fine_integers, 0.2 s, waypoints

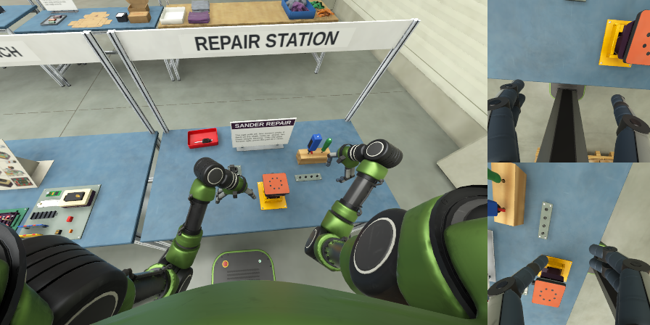R 441 -429 280, 0 0 -100, -93 -36 0, 62, tips 0 -40 146, 12 38 146, -12 39 146. L 354 10 270, -1 1 -100, 0 -100 -1, 126, tips 0 75 146, 12 -74 146, -12 -74 146. Base. Head -4 58. Camera 101 -6 944, 53 -4 -85, -7 -100 0
44122,-42855,28043,-25858,17835,43,6159,0,-4020,14556,1152,3844,14622,-1151,3855,14610,35418,974,26958,-31337,41,114,12610,0,7499,14564,1151,-7370,14630,-1152,-7422,14640,0,0,0,-687,10130

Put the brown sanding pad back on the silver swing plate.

done
